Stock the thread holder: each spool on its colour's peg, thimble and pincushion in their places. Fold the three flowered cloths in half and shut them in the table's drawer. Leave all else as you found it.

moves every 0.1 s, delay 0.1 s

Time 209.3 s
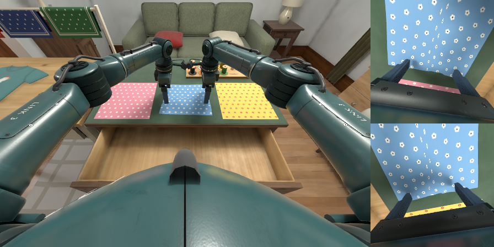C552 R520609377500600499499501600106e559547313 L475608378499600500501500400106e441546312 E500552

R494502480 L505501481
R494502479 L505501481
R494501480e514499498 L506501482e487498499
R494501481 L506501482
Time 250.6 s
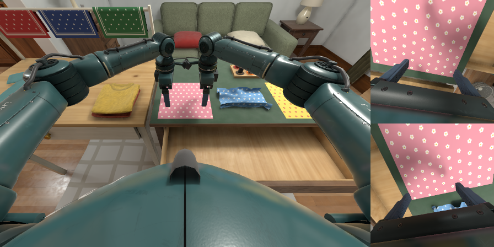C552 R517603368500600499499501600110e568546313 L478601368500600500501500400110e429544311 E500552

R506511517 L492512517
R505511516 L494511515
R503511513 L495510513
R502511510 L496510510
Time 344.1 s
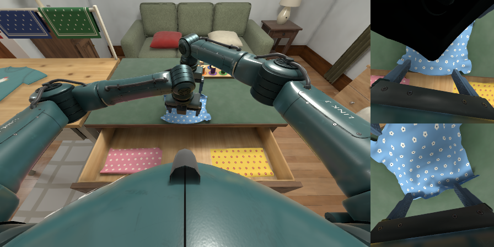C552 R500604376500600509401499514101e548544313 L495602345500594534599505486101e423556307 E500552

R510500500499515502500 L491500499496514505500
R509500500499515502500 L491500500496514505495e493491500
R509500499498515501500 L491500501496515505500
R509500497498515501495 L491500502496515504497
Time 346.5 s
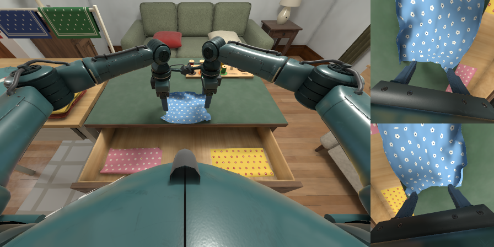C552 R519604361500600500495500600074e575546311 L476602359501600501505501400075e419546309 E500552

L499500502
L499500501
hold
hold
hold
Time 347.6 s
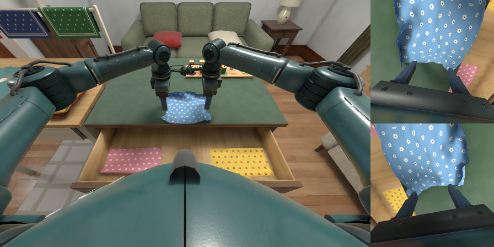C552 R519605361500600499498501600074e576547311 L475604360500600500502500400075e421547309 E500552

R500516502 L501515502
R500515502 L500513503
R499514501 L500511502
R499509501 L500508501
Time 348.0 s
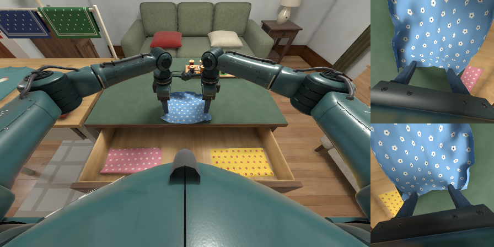C552 R519612361500600499498501600074e575550310 L476610361500600500502500400075e422550309 E500552

R500505501 L500505501
L500502501
R500501500
hold
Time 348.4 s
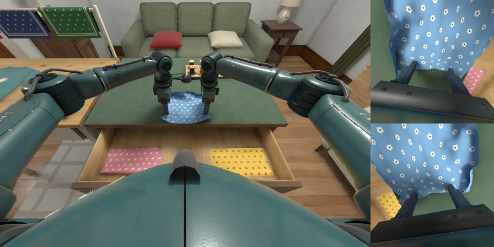C552 R519615362500600499498501600074e574552310 L476613362500600500502500400075e423551309 E500552

hold
R500502500 L500502500
R500506500 L500506500
R500509499 L500508500
R500509499 L500508500
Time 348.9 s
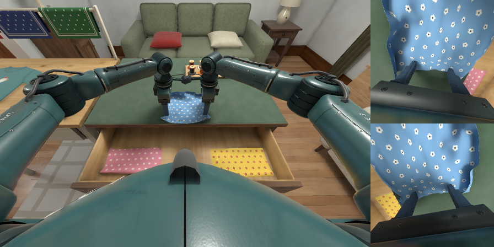C552 R519615362500600500498500600074e574552311 L476614362500600500502500400075e423552309 E500552

L500509500
R500508500
R501508500 L500508500
R502508499 L498508500
R504508499 L496507500
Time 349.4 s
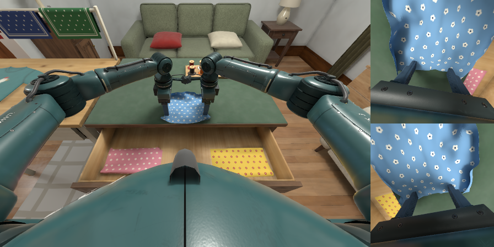C552 R519615362500600500498500600074e574552311 L476614362500600500502500400075e423552309 E500552

R506507500 L494507500
R509507500 L492507500
R510508500 L490507500
R510508500 L490508500
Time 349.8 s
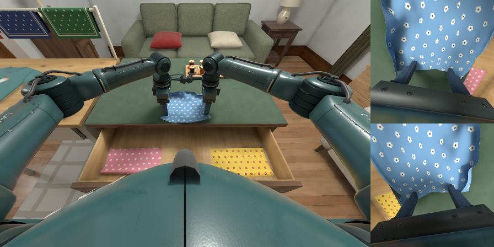C552 R520615362499600500498500600074e575552310 L474614362501600500502500400075e422552309 E500552

R510508500 L490508500
R510508500 L490508500
R510508500 L490508500
R509508500 L491508501
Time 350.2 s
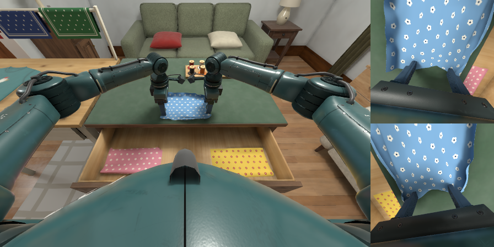C552 R522615362499600500498500600074e577552310 L472614362501600500502500400075e420552308 E500552

hold
hold
hold
hold
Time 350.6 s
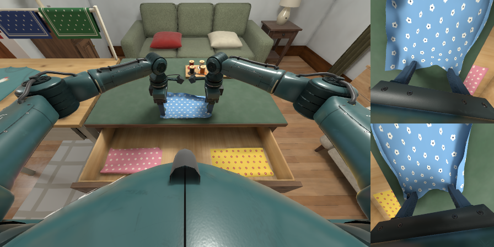C552 R523615362499600500498500600074e578552310 L472614362501600500502500400075e420552308 E500552

hold
hold
hold
hold
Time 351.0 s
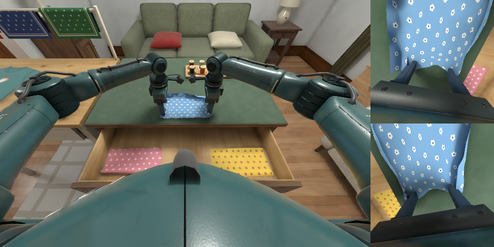C552 R523615362499600500498500600074e578552310 L472614362501600500502500400075e420552308 E500552

hold
hold
R506508500499500499506 L494508500500500502505
R506509500 L494509500
R506510500499501499510 L494510501500500502510
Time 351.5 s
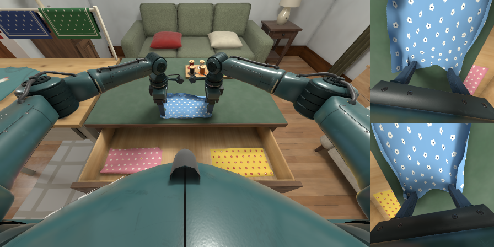C552 R524615362499600500497500600079e578552310 L471614362501600500502500400075e419552308 E500552

R506510500 L494510501
hold
L494510499499500501500
hold
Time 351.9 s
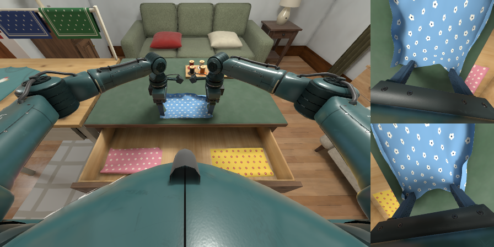C552 R524615362499600500498500600085e578553310 L471614362501600500502500400084e420552308 E500552

R505511499 L496511499
R505511499499500499505 L496511499500500502505
L495511499
R506510499499500499507 L495511498499500502506
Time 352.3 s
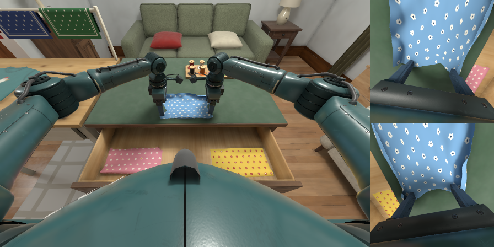C552 R524615362499600500498500600089e578553310 L471614363501600500502500400089e419552308 E500552

hold
R505510501499501499506 L495510500500500501506
R506510501
R505510500499500499505 L495511499499501501505
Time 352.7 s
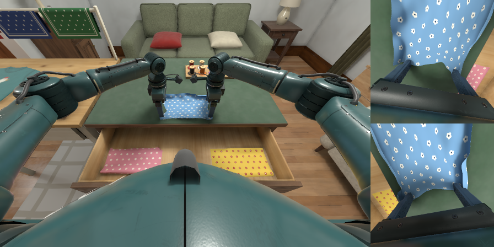C552 R525615362499600500498500600099e579553309 L470614362501600500503500400100e419552308 E500552

hold
R504511499 L495511499500500502500
hold
R505510499499500499506 L496510499500500502506
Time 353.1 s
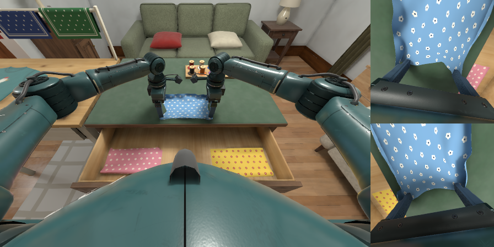C552 R525615362499600500498500600104e579553309 L470614362501600500502500400104e418552308 E500552

L495510499
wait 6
R504509500 L496509499
R504506500 L496506499
R504502500 L497502499
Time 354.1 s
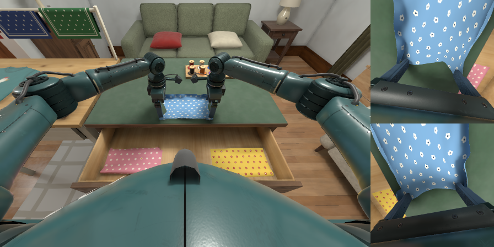C552 R525615362499600500498500600109e579553309 L469614362501600500503500400109e418552308 E500552

R503497499 L497497499
R501490500 L499490499
R499485500500500500476 L501485499500500500490
R499485498 L501485498500500500476
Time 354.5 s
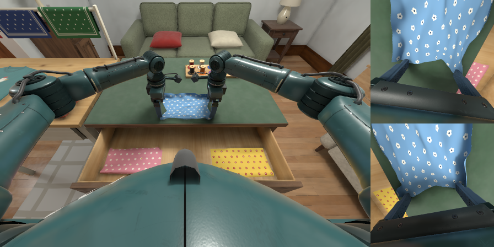C552 R526613362500600499498501600110e580551309 L469611361499600500502500400110e418551307 E500552

R499486495500500500460 L501486496500500500460
R499486490499500500463 L501487491500500500463
R500488487 L501488486
R500491485 L500490485
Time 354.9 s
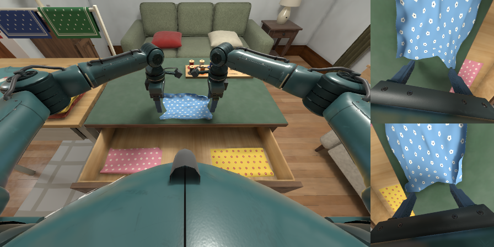C552 R525606359500600499498501600078e582549309 L469605359499600500502500400079e416548307 E500552

R500493485 L500492486
R500495488 L500495489
R500497493 L500497493
R500499497 L501499496
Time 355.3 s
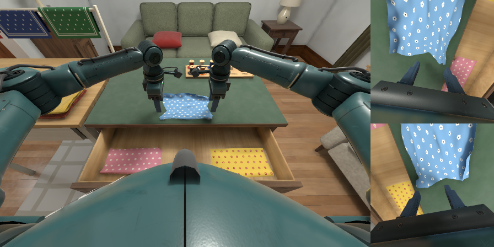C552 R526603354500600499498501600059e586548307 L469601353499600500502500400060e412547306 E500552

R500500499
hold
hold
R498502501500500500496 L502502501500500500496
R496504502500500499492 L504504502500500500492
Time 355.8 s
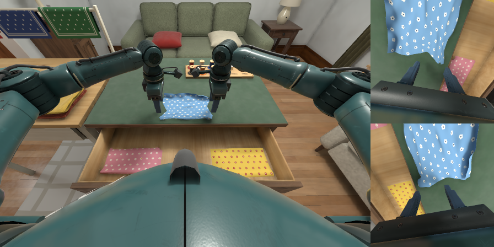C552 R526602353499600499498501600059e586548307 L470601352499600500502500400060e411547306 E500552

R492507503 L507507504
R489509505 L510509505
R487511506 L513511505499501499500
R487513506501500500500 L514513506
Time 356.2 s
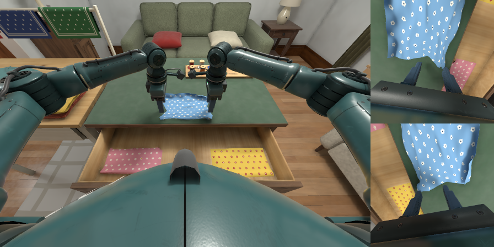C552 R522605354500600499498501600051e582549308 L473604354499600500503500400052e415548307 E500552

R489514505e489503503 L511514505e513503503
R492513503 L508513504
R495511502 L504511502
R498510501 L502510501
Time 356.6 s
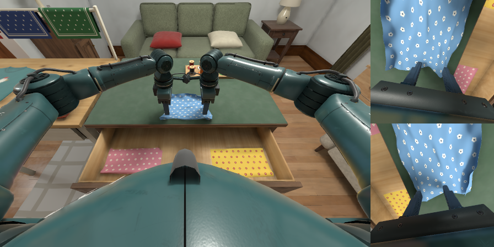C552 R517611356500600500498500600051e577551310 L478610356500600499502499400052e420551308 E500552

R499507500 L501507500
R500504500 L500504499
L500502500
hold
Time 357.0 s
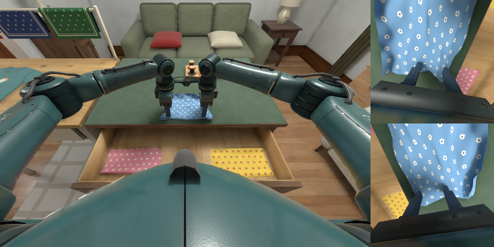C552 R517614356500600500498500600051e576553310 L478613356500600499502499400052e421552308 E500552

hold
R500500500
R500501500
R500502500 L500502500
R500504500 L500504500
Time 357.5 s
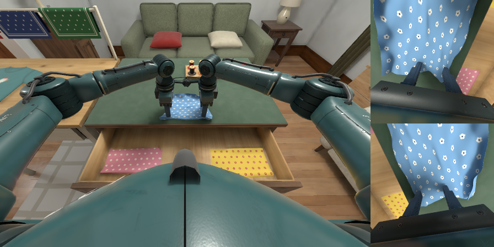C552 R517615356500600500498500600051e576553310 L478613356500600499502499400052e421553308 E500552

R500504500 L500505500
R500504500500500500497 L500504499500500500497
R500504498 L500504498
R500504496 L500503495
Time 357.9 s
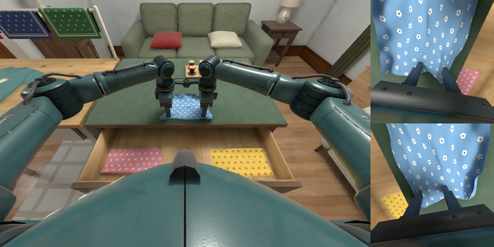C552 R517615356500600500498500600049e576553310 L478614356500600500502500400049e421553308 E500552

R500504493 L500503492
R500504489 L499503490
R501503487 L499503488
R501503487 L499503487
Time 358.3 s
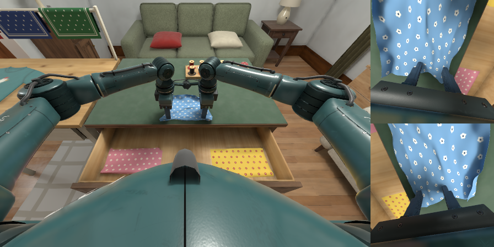C552 R517615354500600500498500600048e578554309 L478614354500600500502500400049e420553307 E500552

R500503486 L500503486
R500503486 L500503486
R501503486 L499503486
R501504487 L499504487
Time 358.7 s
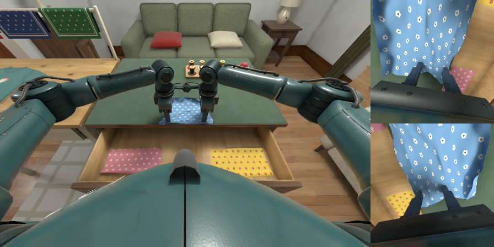C552 R517615349500600500498500600048e581554308 L478614349500600500502500400049e417554306 E500552

R500503488 L500504488
R500503490499500500503 L499503489
R501503492 L499503491
R501503494 L499503494
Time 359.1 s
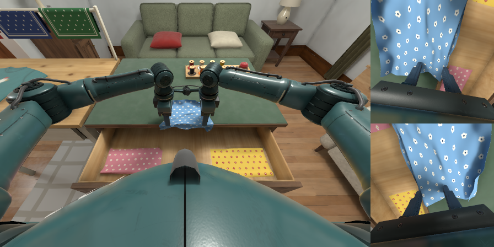C552 R517615344500600500498500600051e583555307 L478614344500600500502500400049e414554305 E500552

hold
hold
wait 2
R500502498 L499502498
R500500498 L499500498499500500503
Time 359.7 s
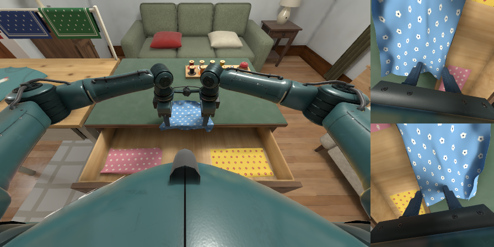C552 R517615343500600501498499600051e584555307 L478614343500600500502500400049e414555305 E500552

R501497497500500500500 L499497498501500500500
R501494497502500500503 L499494497503500500505
R502493496506500500500 L498493495505500500500
R503494493509500499503 L497494493508500500503
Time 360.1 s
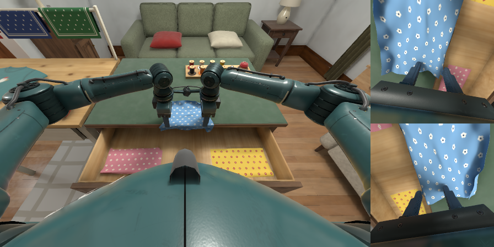C552 R517614342500600502498498600054e585554306 L478613342500600502501502400054e413554305 E500552

R504496490511500499500 L496496491511500500500
R505497489513500500503 L495497490513500500503
R505498488514500500500 L495497488514500500500
R506499488515500500500 L495497488515500500500
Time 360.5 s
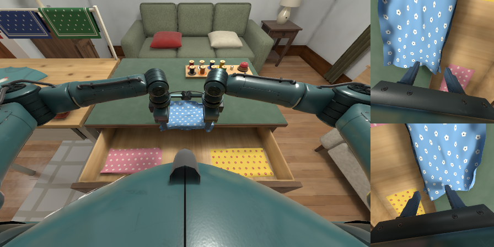C552 R519612339500598519498481598060e591554304 L477610339500598518501518402060e407553302 E500552

R505499490515500500500 L496499489515500500500
R504501491514500500500 L497501491515500500500
R503503494514500500500 L497503494514500500500
R502505497514500499503 L498505496514500500503
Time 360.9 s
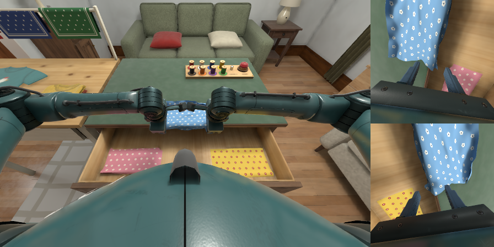C552 R521611334499591541498459591060e597555300 L475610334500591541501541409060e401555299 E500552

R501507498515500499500 L499507498515500500500
R500508499515500500500 L500508499515500500500
R500508500515500500500 L500508500515500500500e503510498
R501508501515500500500 L501508500515500500500e504510499
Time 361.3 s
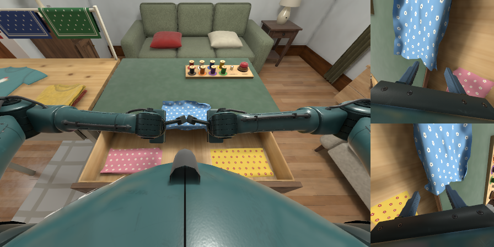C552 R522614333499580560498440580063e598560298 L474612333499580560501560420063e400559296 E500552

R500508500515500500500e497512497 L500508500515500500500
R500506500515500500500e496510498 L500508499514500500500
R500506499513499500500 L501507499513500500500
R500505499511499500500 L501505499512500500500
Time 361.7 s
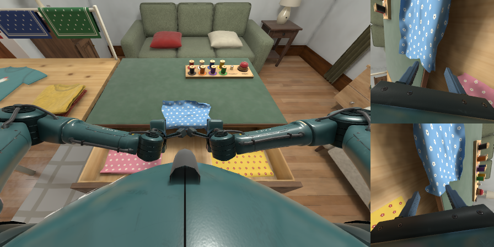C552 R522616333499564577499423564063e597565296 L474616333499565576501576435063e402564295 E500552

R500504500508500499500 L500504500508500500500
R500502500505500499500 L500503500505500500500
R500501500502500500500 L500501500
hold
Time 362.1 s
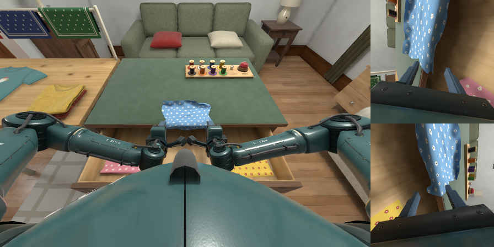C552 R522618332498554584498416554063e595568295 L474618332499554584501584446063e403568294 E500552

hold
hold
R500500503 L500500502
R501501506 L500500505
R501501509 L499499509
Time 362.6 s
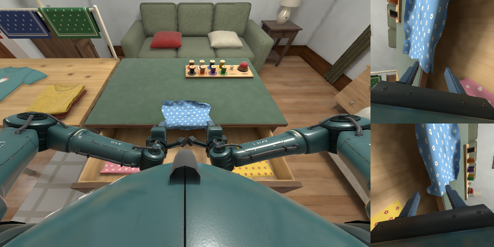C552 R521618333498554584499416554063e595568295 L474618333499554584501584446063e403568294 E500552

R501500512 L499499512
R500500513 L500499513
R500500513 L500499514
R500499511 L500498512
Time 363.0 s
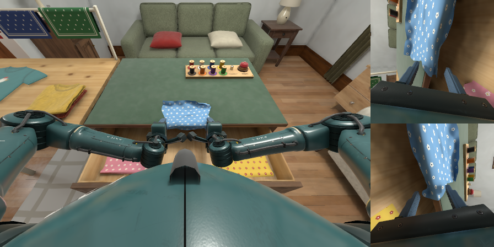C552 R522618338498554584498416554063e596567296 L474617337499554584501584446063e403567295 E500552

R500498507500500500495 L500497509500500500496
R500496502 L500496504
R500495498500500500490 L499496500500500500493
R500495495 L499496496
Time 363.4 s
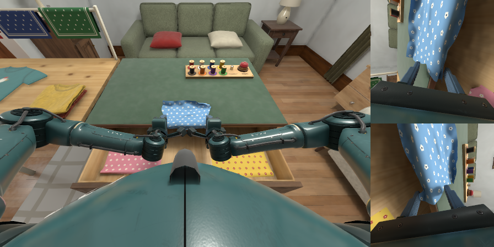C552 R522618341498554584498416554058e596566296 L474616341499554584501584446059e403565295 E500552

R500496493500500500491 L500497494500500500491
R500496493 L501497493e501498502
R500496493500500500473e500498501 L500497493500500500472
R500496494e500497501 L500496493
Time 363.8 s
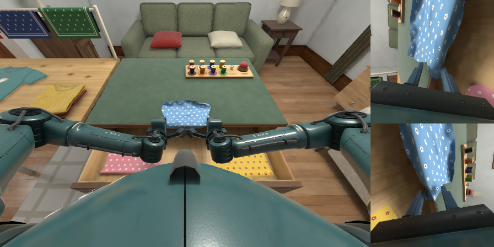C552 R522615338498554584498416554043e596566296 L474614339499554584501584446044e403565296 E500552

R500496494e500498501 L500496493
R500497495 L500497495
R500497498 L500498498
L500499499
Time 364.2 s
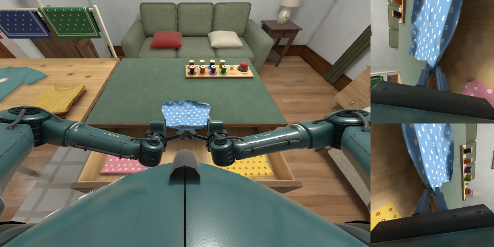C552 R522614336498554584498416554016e596565296 L474613336499554584501584446016e402564296 E500552

hold
hold
R500500499500500500484 L500500500500500500492
L500500500500500500492
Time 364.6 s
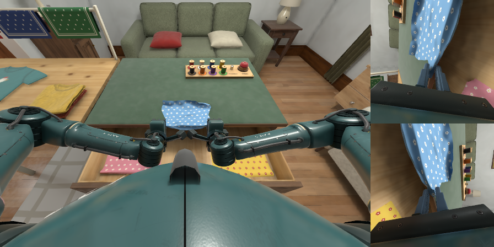C552 R522613336498554584498416554016e596565296 L474613336499554584501584446016e402564296 E500552

L500500500500500500494
hold
L500500500500500500495
hold
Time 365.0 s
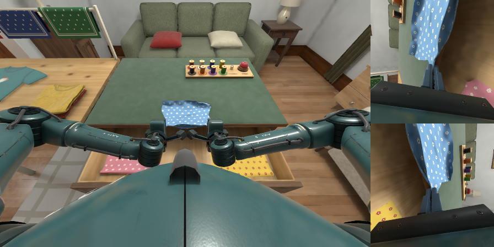C552 R522613336498554584498416554001e596565296 L474613336499554584501584446002e402564296 E500552

hold
hold
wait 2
R500498500499500500500 L500498499499500500500
R500494498497500500500 L500494498497500500500
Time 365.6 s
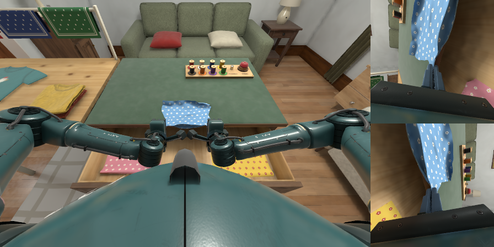C552 R522613336498554584498416554001e596565296 L474613336499554584501584446002e402564296 E500552

R500489497493500500500 L499488497493500500500
R500485495490500500500 L499484495490499500500
R500481493488500500500 L500480493487499500500
R500479492486500500500 L500477492486500501500
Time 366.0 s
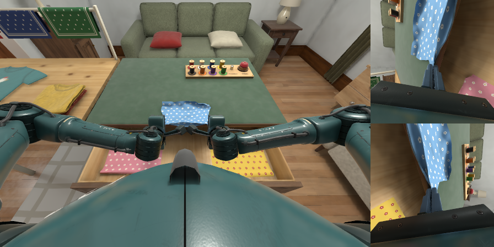C552 R522609334498561579498421561001e597561297 L474608335499561579502579439002e401561296 E500552

R500478492485500500500 L500477492486500501500
R500478491485500500500 L500478491485500500500
R499478490485500500500 L500478491485500500500e498481504
R499478490485501500500 L500478491485500500500e498481504
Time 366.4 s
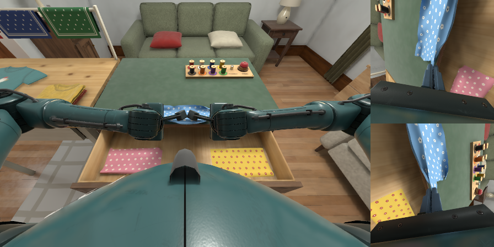C552 R522599331498577564498436577001e599554299 L474598331499577564502564423002e400554298 E500552

R500478491485501500500 L500478491485500500500e501482504
R500478491485500500500 L499478491485500500500
R499478490485500500500 L500478490485500500500
R500477489485500500500 L500478490485499500500
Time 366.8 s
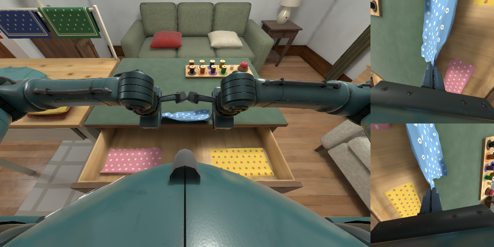C552 R522589327499589545498455589001e598547301 L474588327500589545501545411002e400546300 E500552

R500477490485500500500e497484504 L500477490486500500500
R500476490485500500500e496477504 L500476490486500501500e505480504
R499474489485500500500e497475504 L500475491485500501500e503475504
R499473489486500500500e498486503 L500474491485500500500e503473501
